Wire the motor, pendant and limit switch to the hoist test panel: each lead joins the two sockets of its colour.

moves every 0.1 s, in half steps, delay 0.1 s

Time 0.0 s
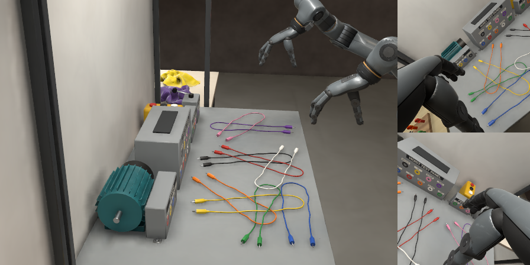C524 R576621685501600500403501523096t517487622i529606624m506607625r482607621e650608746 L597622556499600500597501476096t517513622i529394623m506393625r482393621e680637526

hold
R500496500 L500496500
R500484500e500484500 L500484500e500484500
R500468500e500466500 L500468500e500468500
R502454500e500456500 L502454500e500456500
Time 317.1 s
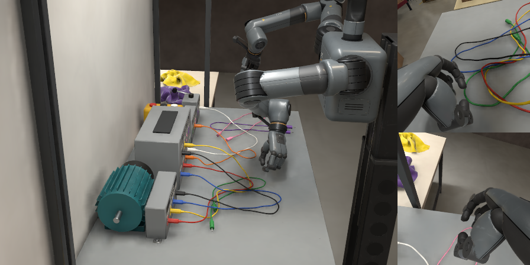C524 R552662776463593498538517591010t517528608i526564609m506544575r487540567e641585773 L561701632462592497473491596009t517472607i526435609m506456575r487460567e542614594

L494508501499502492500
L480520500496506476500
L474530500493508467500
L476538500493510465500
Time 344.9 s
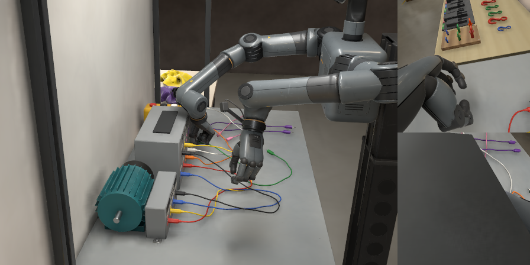C524 R501703682466594501575526561000t509541604i525556608m506545563r486543557e554615717 L528661542464593509481483597010t517472608i526435609m506456575r487459567e617587527

R480500502i498477484
R480500502 L496502500
R484500500
hold
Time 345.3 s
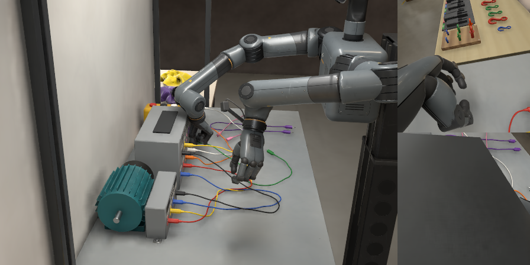C524 R499703682465594501574527561000t508542604i525556609m506545563r486543557e554615717 L528661542463593509481483597010t517472608i526435609m506456575r487459567e616587527

R484500502
hold
R486500501500498498500
R490500501500490498500
R496500500500484500500
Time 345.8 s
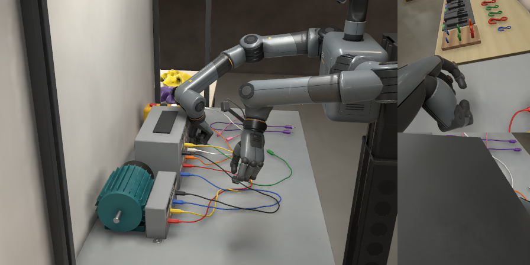C524 R499703682466594501574527562000t508542604i525556609m506545563r486543557e554615717 L528661542463593509481483597010t517472608i526435609m506456575r487459567e616587527

R502500500500482500500
R504500500500484498500
R504500500500490498500t512519488i498476482
hold
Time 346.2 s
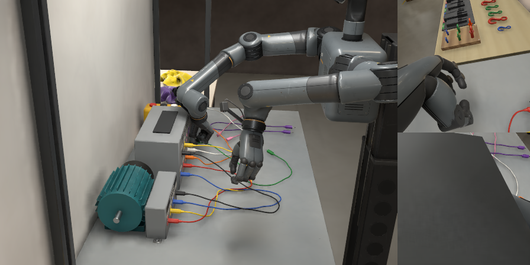C524 R500703682466594497567526570000t509541605i525556609m506545563r486543557e554613719 L528661542464593509481483597010t517472608i526435609m506456575r487459567e617587527

R502500500 L500500500
hold
Rt509516492i498482488 L500500500
Rt503506498i499493497
Rt500499500i500501500
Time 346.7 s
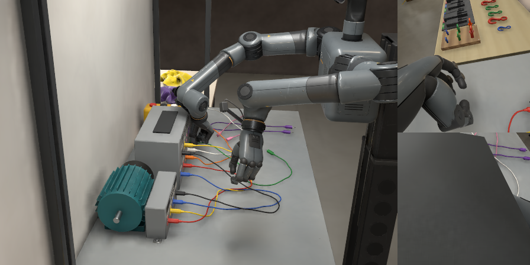C524 R500703682466594496566526571000t509540605i525556609m506545563r486543557e554613720 L527661542464593509481483597010t517472608i526435609m506456575r487459567e616587527

hold
Rt501499499i500502499
Rt501498499i500502499
Rt502494500i501505499m500500502r500499501
R500500500t506490503i501507500m500499506r500499505
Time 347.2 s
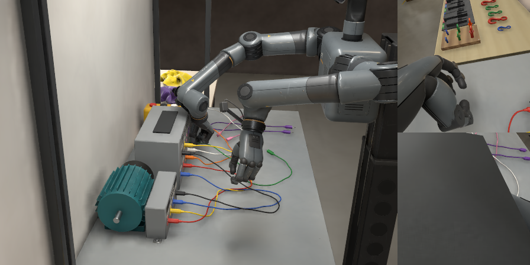C524 R500703682466594496565526571000t509537605i525559609m506545563r486543557e554613720 L527661542464593509481483597010t517472608i526435609m506456575r487459567e616587527

Rt507491503i501506500m500498507r500497506
Rt506495502i500503500m500499507r500498507
Rt505498501m500500506r500499505
R498498502t504498501i500499500r500500504 L500500500
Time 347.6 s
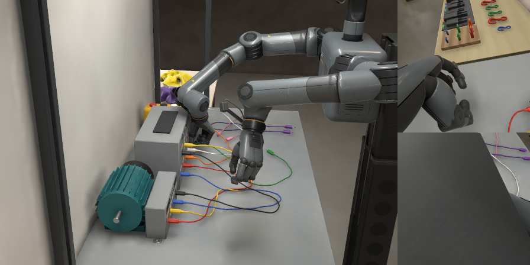C524 R501703682467594496565526571008t514530607i526565609m506543570r487540563e554613720 L528661542464593509481483597010t517472608i526435609m506456575r487459567e616587527

R502496502t505497501
R520486500
R542472498500502500500m500500501
R572458495502506500500t500499500
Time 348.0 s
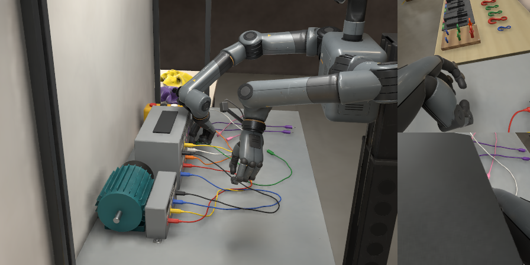C524 R503702682466594496565526571010t518528608i526565609m506544574r487540566e554612721 L527661542464593509481483597010t517472608i526435609m506456575r487459567e617587527

R598454491504512500500t498501500
R611464487506522499500
R613480487510534497500e503488512
R610494490514542495500 Le504506498
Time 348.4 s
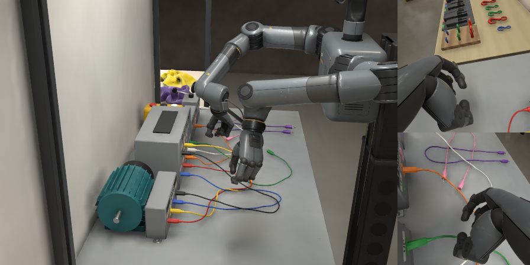C524 R525693680466594504573524563010t517528608i526565609m506543575r487540566e556604729 L528661542464593509481483597010t517472608i526435609m506456575r487459567e616587527

R610504490513546493500
R610512490513546493500
R610516490513546493500
R611520489513546491500
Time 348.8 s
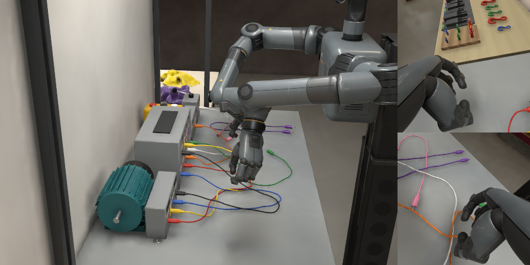C524 R549694679473594524591516538009t517528608i526565609m506543575r487540566e556609729 L527661542464593509481483597010t517472608i526435609m506456575r487459567e617588526

R610522490511542491500
R596524491507534493500e504528504
R584524494505526493500
R564518496502514496500
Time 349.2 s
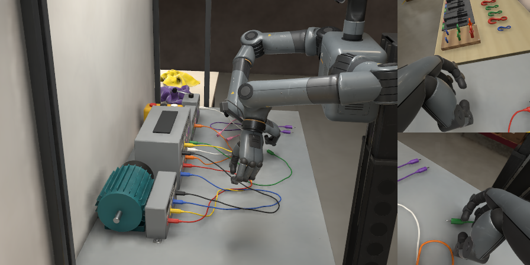C524 R569698677485592536598510514009t517528608i526565609m506543575r487540566e557614730 L528661542464593509481483597010t517472608i526435609m506456575r487459567e617588526

R544514496500506498500
R522508498
hold
hold
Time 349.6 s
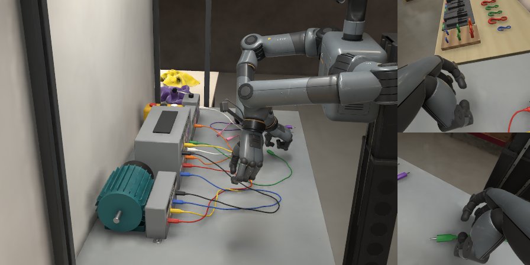C524 R580701677489592538599509507009t517528608i526565609m506543575r487540566e558618730 L528661542464593509481483597010t517472608i526435609m506456575r487459567e617588526

hold
R493516513500498498500
R488532523
R488540523500498500500
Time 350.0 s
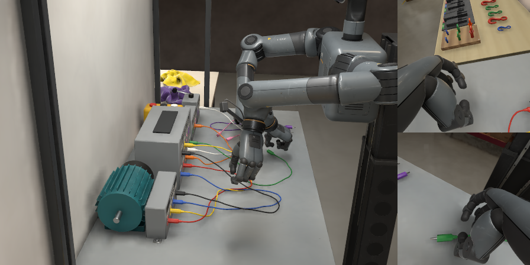C524 R579703678490592538599507508009t517528608i526565609m506543575r487540566e558619731 L528661542464593509481483597010t517472608i526435609m506456575r487459567e617588526

R489540515
R495534507500498500500
R498524502
R500516500
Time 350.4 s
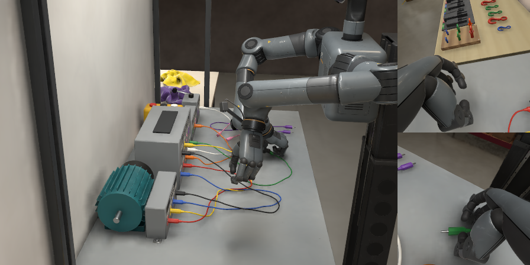C524 R577710681490592537599507509009t517528608i526565609m506543575r487540566e559622731 L527661542464593509481483597010t517472608i526435609m506456575r487459567e617588526

R502512500
hold
Rt499500500
hold
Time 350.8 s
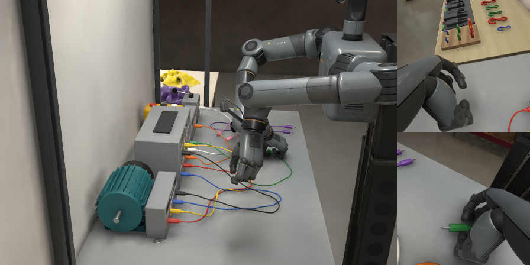C524 R577712681489592537599508509009t518528607i526564608m506543575r487540566e559623730 L528661542464593509481483597010t517472608i526435609m506456575r487459567e617588526

hold
Rt499504500i499496500
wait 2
Rt500503501i500496501
Ri500496501
